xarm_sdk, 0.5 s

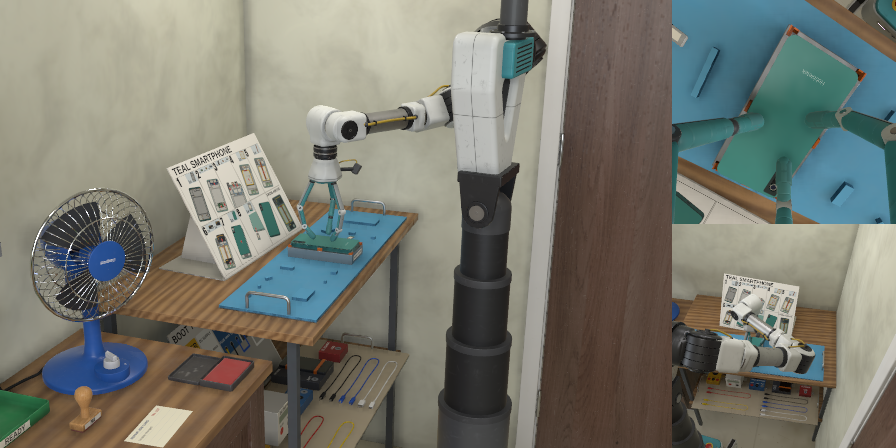R 481 -190 66, 0 0 -100, -15 99 0, 45, tips 0 -28 199, 25 14 199, -25 14 199. Base. Camera -507 1681 809, 43 -84 -32, -89 -46 1
arm.set_servo_cartesian([481.2, -190.3, 65.9, 180.0, 0.3, -171.6])
arm.set_gripper_position(217)
arm.move_thumb(0.0, -28.1, 199.3)
arm.move_index(25.3, 14.4, 199.2)
arm.move_middle(-25.2, 14.4, 199.2)
base.move(0.0, 0.0, 0.0)

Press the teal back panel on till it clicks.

arm.set_servo_cartesian([481.6, -191.5, 60.5, 180.0, 0.3, -171.5])
arm.set_gripper_position(205)
arm.move_thumb(0.0, -27.7, 199.6)
arm.move_index(24.2, 13.2, 199.6)
arm.move_middle(-22.8, 12.7, 199.1)
base.move(-0.1, -0.1, 0.0)
